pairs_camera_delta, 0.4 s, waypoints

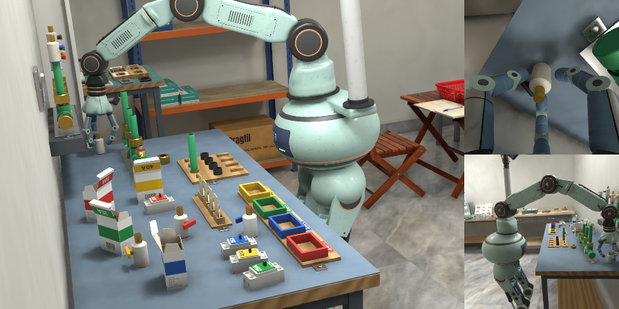R -430 -46 1998, -1 96 28, 48 25 -84, 42, tips 0 -29 146, 25 15 146, -25 15 146. Base. Camera 574, -8 -95 -30

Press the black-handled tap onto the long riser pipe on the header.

position x=+0 y=+0 z=+0 rotation rx=+0.0 ry=-0.1 rz=+0.0 grip=-10 thumb thumb_x=+0 thumb_y=+6 thumb_z=+0 index index_x=-4 index_y=-2 index_z=+0 middle middle_x=+4 middle_y=-2 middle_z=+0
